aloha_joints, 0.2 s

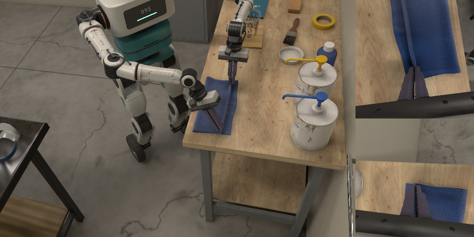R joints 87 6 -96 57 -105 56 -74, 684 17 935, 47 21 -86, -63 -60 -49, 4. L joints 72 51 -71 103 80 -85 3, 495 218 934, 14 -16 -98, -73 -69 1, 4. Torso joints 385. Camera 1456 -513 2144, -58 26 -77, 51 85 -10
[1.265, 0.897, -1.240, 1.801, 1.404, -1.490, 0.051, 0.03, 1.525, 0.113, -1.679, 1.000, -1.828, 0.980, -1.295, 0.03, 0.385]

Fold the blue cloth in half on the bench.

[1.257, 0.896, -1.243, 1.785, 1.396, -1.480, 0.037, 0.01, 1.514, 0.094, -1.682, 0.970, -1.835, 0.964, -1.299, 0.00, 0.385]
